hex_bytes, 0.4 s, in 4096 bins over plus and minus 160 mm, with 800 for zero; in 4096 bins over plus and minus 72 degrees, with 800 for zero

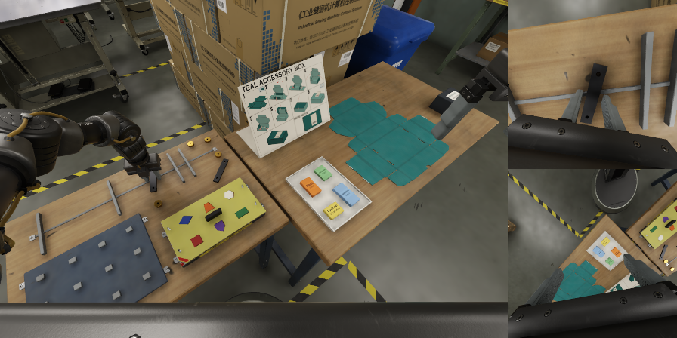R 362 256 260, 0 100 0, -100 0 0, 110. L -396 728 481, -3 100 7, 97 2 24, 35. Base. Head 0 54. Camera 740, 0 81 58, 100 0 0

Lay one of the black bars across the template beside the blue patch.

8008008008008008000007FA8007F9800800800E48800800800800800
